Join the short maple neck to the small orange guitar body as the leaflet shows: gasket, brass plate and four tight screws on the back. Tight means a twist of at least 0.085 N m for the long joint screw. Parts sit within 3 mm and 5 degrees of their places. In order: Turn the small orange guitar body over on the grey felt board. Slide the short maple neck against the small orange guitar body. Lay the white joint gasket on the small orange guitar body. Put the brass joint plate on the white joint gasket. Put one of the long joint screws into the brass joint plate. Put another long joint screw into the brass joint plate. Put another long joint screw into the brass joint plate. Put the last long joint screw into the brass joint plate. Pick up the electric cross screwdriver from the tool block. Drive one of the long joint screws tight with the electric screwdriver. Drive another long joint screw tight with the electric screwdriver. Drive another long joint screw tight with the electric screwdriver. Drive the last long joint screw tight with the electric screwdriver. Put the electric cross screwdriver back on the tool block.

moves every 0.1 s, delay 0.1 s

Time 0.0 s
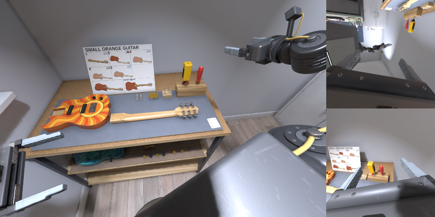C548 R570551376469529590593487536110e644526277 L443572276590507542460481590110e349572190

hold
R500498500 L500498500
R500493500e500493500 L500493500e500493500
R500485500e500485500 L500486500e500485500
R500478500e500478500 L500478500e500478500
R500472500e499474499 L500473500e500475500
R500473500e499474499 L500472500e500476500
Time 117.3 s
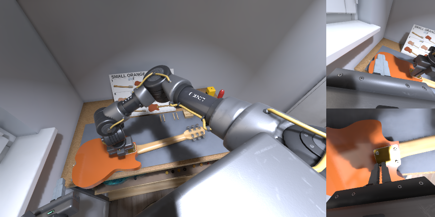C548 R448667318497600508595500531008e497569339 L406630278454526585588500547000e460634161

hold
hold
R500500500500500500540
R500500501500500500540
R500500500500500500540
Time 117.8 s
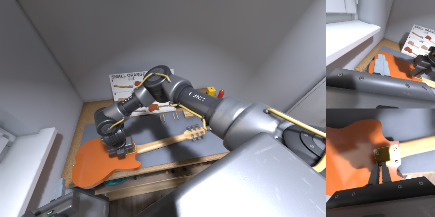C548 R448667318497600508595500531016e497569339 L406630278454526585588500547000e460634161

R500500500501500500531
hold
R500500500500500500500
R500498500
R500495500
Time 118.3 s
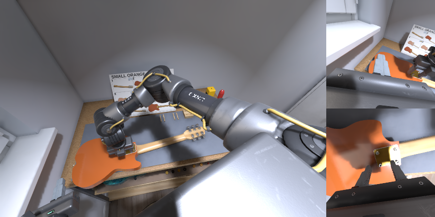C548 R448667318497600508595500531055e497569339 L406630278454526585588500547000e460634161

R503490502
R508484505
R519479512500501500500
R533477520
R546477529499502499500
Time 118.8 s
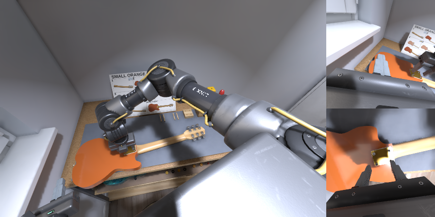C548 R453660321497600508595500530055e500565343 L406630278454526585588500547000e460634161

R556477535498502499500
R561477539
R562478538498501500500e570477525
R561478538498502499500
R561477539
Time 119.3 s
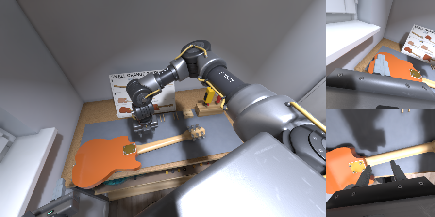C548 R480649339498600506596501528055e528556357 L406630278454526585588500547000e459634161

R561478538499502499500
R562478539499502500500
R563478539498503499500e571480496
R562477540
R560477538498502499500
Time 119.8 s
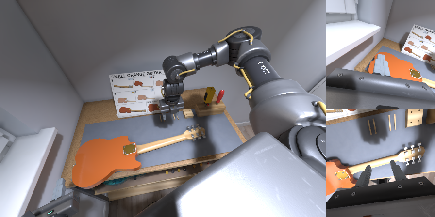C548 R510638358499600504597500524055e563546360 L406630278454526585588500547000e459634161

R561477538e555484484
R561478539499502500500e548480482
R562478539499502499500e542483482
R561478539499502499500e535489483
R560478539499502499500e529493485
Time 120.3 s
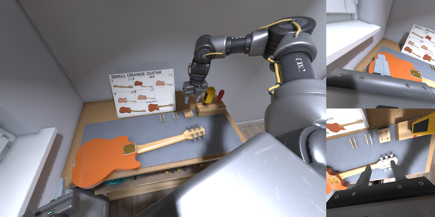C548 R543626380499600501598500521055e593537351 L406630278454526585588500547000e459634161

R557482538499502499500e521494488
R552487536499502499500
R544493533
R534498529
R525502523
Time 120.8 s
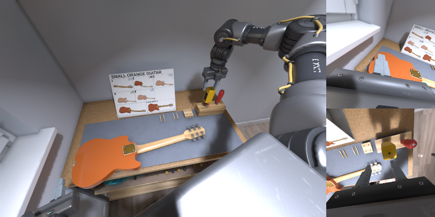C548 R565620395499600500598501519055e599535347 L406630278454526585588500547000e459634161

R515503515
R508501509
hold
hold
hold
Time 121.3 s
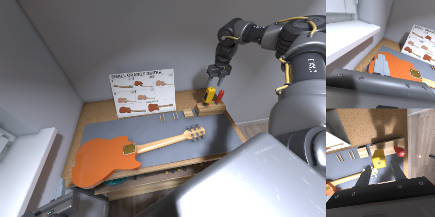C548 R571621401500600500598500519055e597536348 L406630278454526585588500547000e459634161

R499504500
R498509501
R497518501
R497527501
R498535501
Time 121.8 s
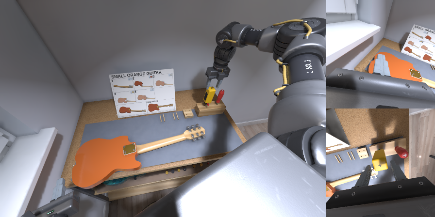C548 R570627401500600500598500519055e596539349 L406630278454526585588500547000e460634161

R499539501
R499536500
R499530500
R499520500
R500512500
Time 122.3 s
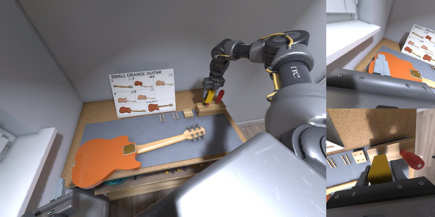C548 R570643401500600500598500519055e594546351 L406630278454526585588500547000e459634161

R500505499
hold
hold
hold
R500499500500500500460
R500499500500500500460
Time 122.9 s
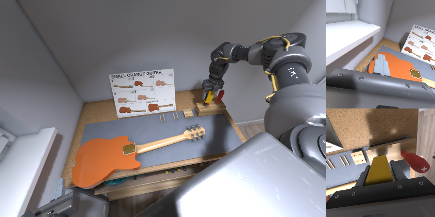C548 R570645401500600500598500519055e594548351 L406630278454526585588500547000e459634161

R500500500500500500460
R500500500500500500490
R500500500500500500490
R500497500500500500490
R500493500
R499485500
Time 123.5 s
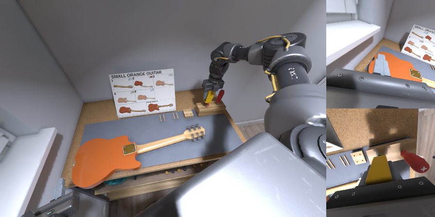C548 R570644401500600500598500519042e594548351 L406630278454526585588500547000e459634161

R499477499e503485498
R499467499
R499460499
R497458498
R492460494
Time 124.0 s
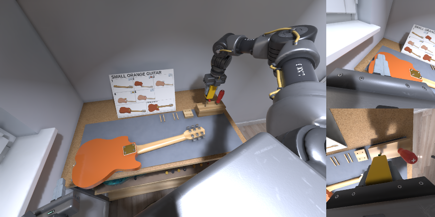C548 R570633401500600500598500519042e595542350 L406631278454526585588500547000e459634161

R481467487
R469475479
R456486470e495486500
R446494463e489487503
R441500458e481490507
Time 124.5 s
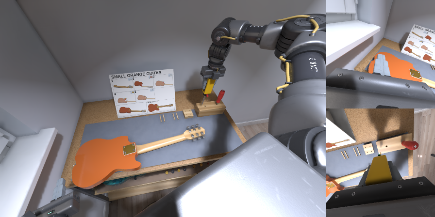C548 R556619392500600501598500519042e595533349 L406630278454526585588500547000e459634161

R439502457e476494510 L499501500
R439503458e470496512 L497504503498500499500
R438504458e462498514 L494508508495500497500
R438504457e456498514 L488516516490500495500
R437503458e450496513 L482524524486501493500
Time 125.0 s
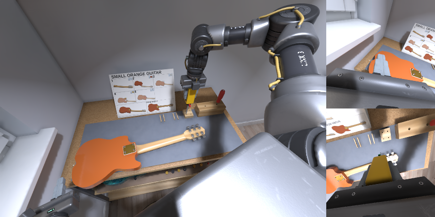C548 R530620373501600501598499519042e583531353 L405632279455529584588500547000e458635164

R437504457e445499512 L477532532482501490500
R437504458e439498509 L474536535479501489500
R438504458 L475537534479501489500
R439504458 L479537529482501491500
R439503457 L484536520486500493500
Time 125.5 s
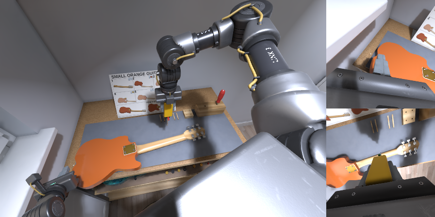C548 R498622351500600500598500519042e550530358 L394649295464561570589500546000e438644191

R440503457e432501492 L490535512491500495500
R445504461e433493485 L496532505
R452505466e442493483 L500527501
R460505472e453498484 L501520499
R466507475 L501515500
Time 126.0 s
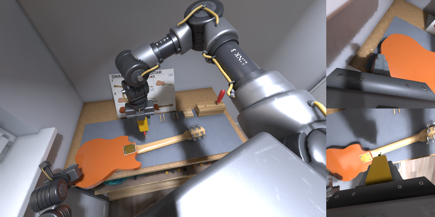C548 R473625333501600500598499519042e524529353 L390663300468570563589500546000e436645195

R472507480 L501511500499500500500
R477507484 L501507500
R484504489 L500504500
R490502493 L500503500
R496500497
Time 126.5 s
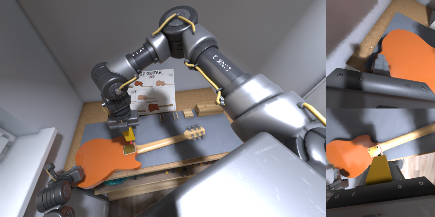C548 R460628324500600500598500519042e509532348 L390668300467571563589500546000e436645195

hold
hold
hold
R499500500
R499501499
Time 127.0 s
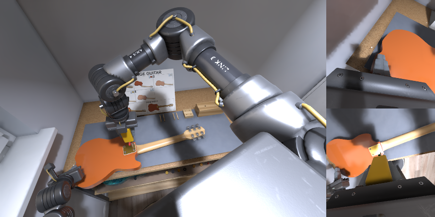C548 R459629323500600500598500519042e508533347 L390668300467570563589500546000e436645195

R499502499
R499503499
R499503499
hold
R500500500
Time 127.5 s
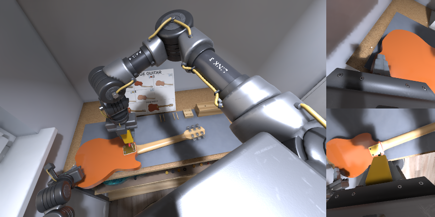C548 R458630322500600500598500519042e507534347 L390668300467570563589500546000e436645195

hold
hold
hold
hold
R500501501
hold
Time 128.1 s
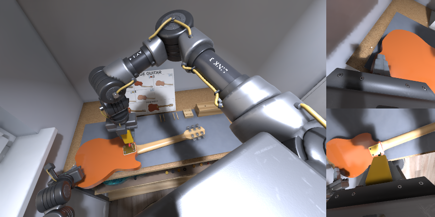C548 R458630322500600500598500519042e507534347 L390668300467570563589500546000e436645195

hold
hold
hold
R499503500
hold
R500504500
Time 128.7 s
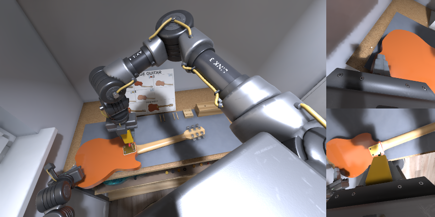C548 R458630323500600500598500519042e507534347 L390668300467570563589500546000e436645195

R500504501
R500504500500500500500
R499504500
hold
hold
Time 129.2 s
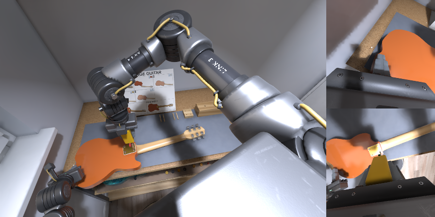C548 R459630323502600500598498519042e506534347 L390668301467570563589500546000e436645195

R498504502
hold
hold
R500504501
hold
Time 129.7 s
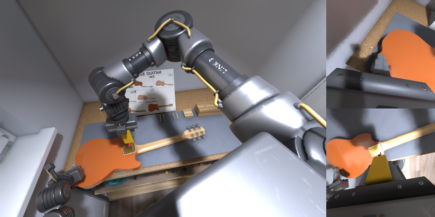C548 R458631323500600501598499519042e507534347 L390668300467570563589500546000e436645195

R499504500
R498504500
hold
hold
hold
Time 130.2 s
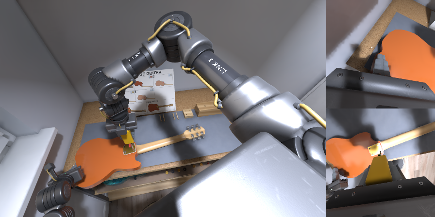C548 R458631322501600499598499519042e507535347 L390668301467570563589500546000e436645195

hold
hold
hold
R499504500
hold
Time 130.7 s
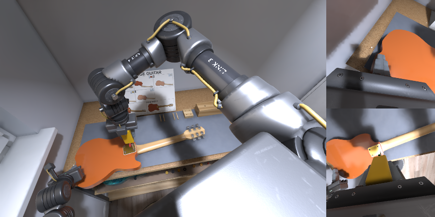C548 R459631323501600501598499519042e506535347 L390668300467570563589500546000e436645195

hold
hold
R498504502
hold
hold
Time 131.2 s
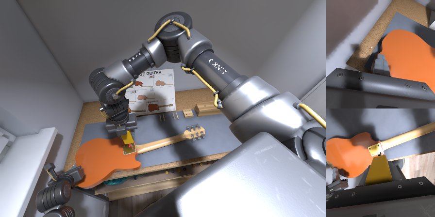C548 R458631323500600500598500519042e507535347 L390668300467570563589500546000e436645195

R500504501
hold
R499504500
R498504500
hold
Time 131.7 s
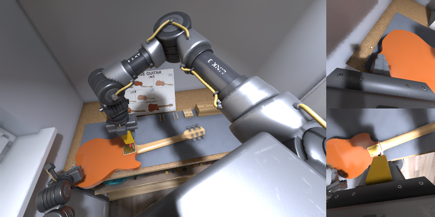C548 R459632323502600500598498519042e506535347 L390668300467570563589500546000e436645195

R498504502
hold
R500505502
hold
R499504500
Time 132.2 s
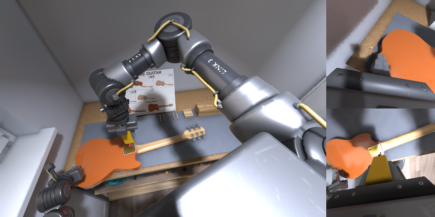C548 R459632323501600501598499519042e506535347 L390668300467570563589500546000e436645195

hold
hold
R498504502
hold
hold
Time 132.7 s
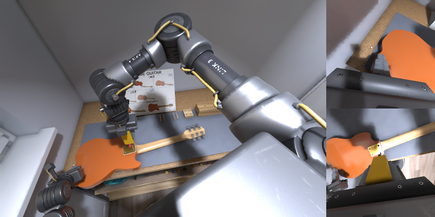C548 R458632323500600500598500519042e507536347 L390668300467570563589500546000e436645195

R500504501
hold
R500505501
hold
hold
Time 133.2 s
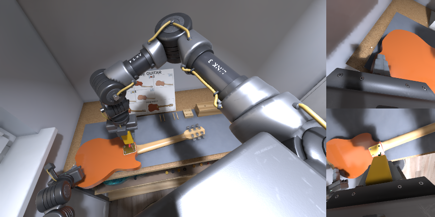C548 R458632323499600500598500519042e507536348 L390668301467570563589500546000e436645195

hold
R501504500
hold
hold
R500505501
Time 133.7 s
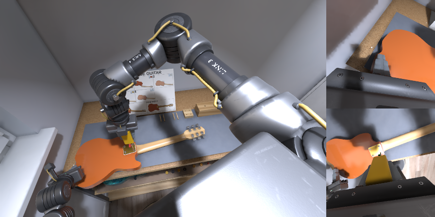C548 R458632323500600501598500519042e507536347 L390668300467570563589500546000e436645195

hold
R500504501
hold
hold
hold
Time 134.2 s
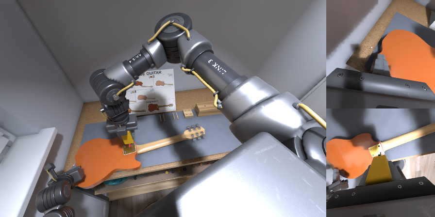C548 R458632323500600500598500519042e507536347 L390668300467570563589500546000e436645195

hold
hold
hold
R500505501
hold
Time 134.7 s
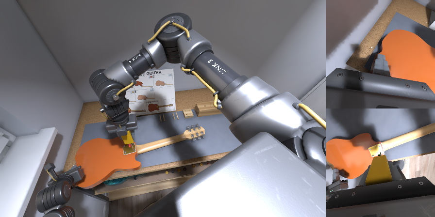C548 R458632323500600500598500519042e507536347 L390668300467570563589500546000e436645195

hold
hold
R501504500
hold
hold
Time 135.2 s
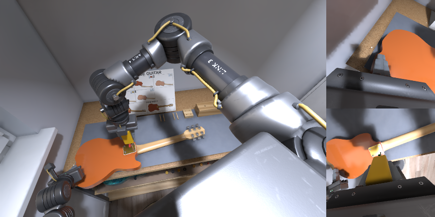C548 R458632323500600501598500519042e507536347 L390668300467570563589500546000e436645195

R500504501
hold
hold
hold
hold
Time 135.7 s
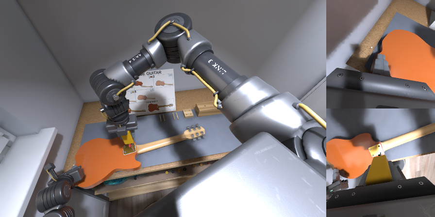C548 R458632323500600500598500519042e507536347 L390668300467570563589500546000e436645195

hold
hold
hold
R500505501
hold
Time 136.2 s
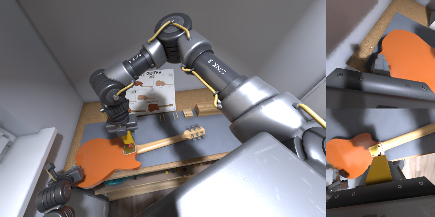C548 R458632323500600500598500519042e507536347 L390668300467570563589500546000e436645195

hold
hold
hold
hold
hold
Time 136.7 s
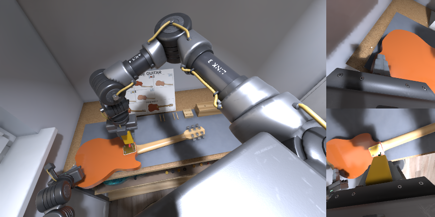C548 R458632323500600500598500519042e507536347 L390668301467570563589500546000e436645195

hold
R500504500
hold
hold
hold
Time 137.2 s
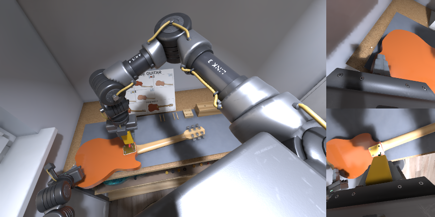C548 R458632323500600501598500519042e507536347 L390668300467570563589500546000e436645195

hold
R501504501
hold
hold
R500505501
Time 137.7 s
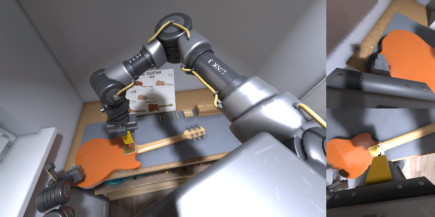C548 R458632323500600500598500519042e507536347 L390668300467570563589500546000e436645195

hold
hold
hold
hold
hold
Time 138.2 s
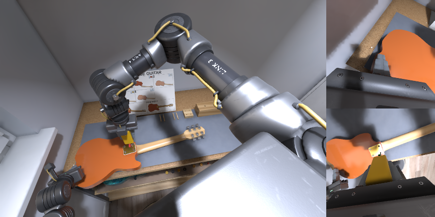C548 R458632323500600500598500519042e507536347 L390668301467570563589500546000e436645195

hold
hold
R500504500
hold
hold
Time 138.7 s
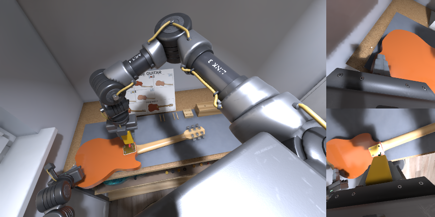C548 R458632323500600501598500519042e507536347 L390668300467570563589500546000e436645195

hold
hold
hold
hold
hold
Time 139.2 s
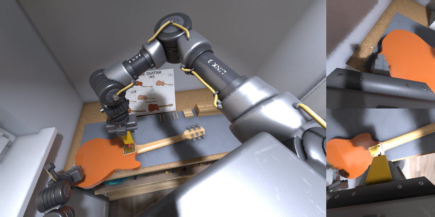C548 R458632323500600501598500519042e507536347 L390668300467570563589500546000e436645195

R501505501
hold
hold
hold
hold
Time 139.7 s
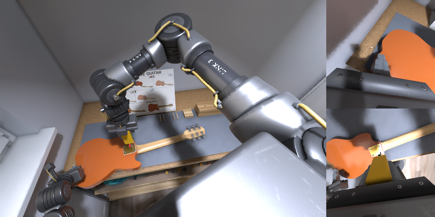C548 R458632323500600500598500519042e507536348 L390668301467570563589500546000e436645195

hold
hold
hold
hold
hold
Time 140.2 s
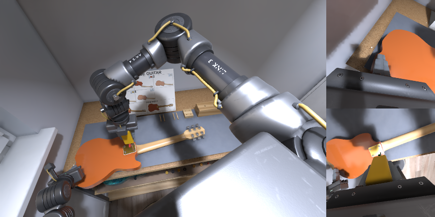C548 R458632323500600500598500519042e507536348 L390668301467570563589500546000e436645195

hold
hold
hold
hold
hold
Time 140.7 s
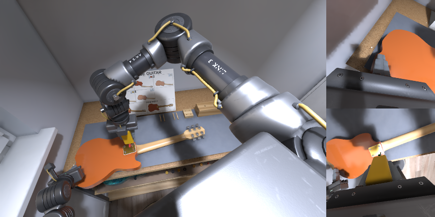C548 R458632323500600500598500519042e507536348 L390668301467570563589500546000e436645195

hold
hold
hold
hold
hold
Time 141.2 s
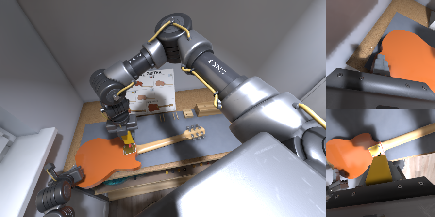C548 R458632323500600500598500519042e507536348 L390668301467570563589500546000e436645195

hold
hold
hold
hold
hold
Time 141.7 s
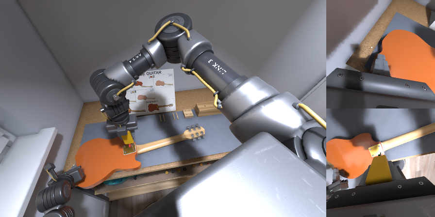C548 R458632323500600500598500519042e507536348 L390668301467570563589500546000e436645195

hold
hold
hold
hold
hold
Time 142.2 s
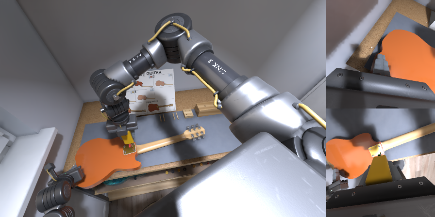C548 R458632323500600500598500519042e507536348 L390668301467570563589500546000e436645195

hold
hold
hold
hold
hold
